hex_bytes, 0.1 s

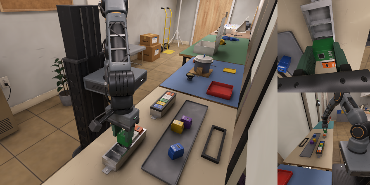R -43 392 415, 1 100 0, -85 1 53, 39. Base. Camera 481, 1 49 87, 100 -2 0

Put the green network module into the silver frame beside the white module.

800800800800800800A63800800800
